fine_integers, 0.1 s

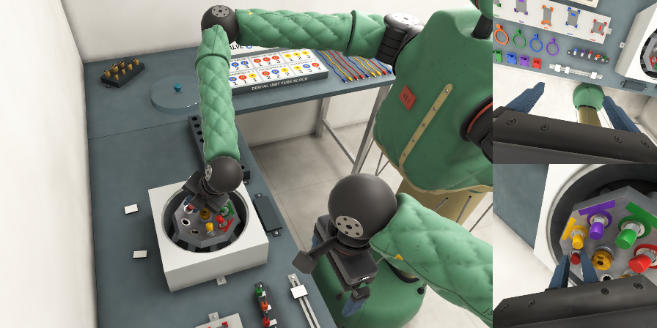R 792 -18 131, 37 -35 -86, -61 61 -51, 22. L 609 377 350, 0 0 -100, 0 -100 0, 110. Base. Camera 853 607 947, -23 -65 -73, -95 31 2
79183,-1777,13099,-10958,26214,-7088,2202,60878,37703,35006,31403,5,-31,11000,0,0,0

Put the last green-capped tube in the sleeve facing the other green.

79059,-1663,13466,-10972,26199,-7071,2202,60893,37707,34998,31394,5,-33,11000,7,3,-2
